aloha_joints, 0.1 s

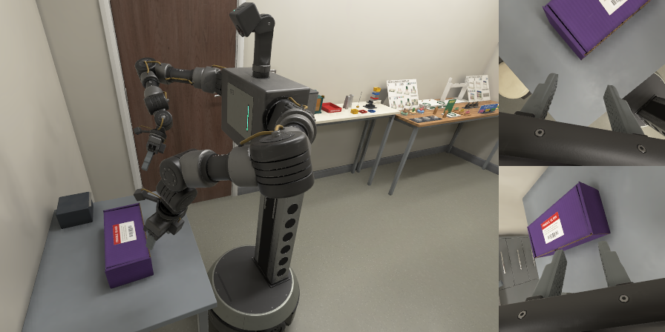R joints 96 43 -118 135 -30 -42 -6, 478 -133 1029, 53 46 -71, -8 -81 -59, 42. L joints 110 52 -125 119 -45 -2 -81, 504 275 1030, 23 -32 -92, -81 -58 0, 60. Torso joints 821. Base. Camera 560 874 1608, -42 -75 -51, -89 46 6
[1.927, 0.915, -2.173, 2.078, -0.793, -0.030, -1.412, 0.55, 1.668, 0.747, -2.056, 2.361, -0.523, -0.741, -0.100, 0.38, 0.821, 0.000, 0.000, 0.000]

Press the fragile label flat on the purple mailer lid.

done
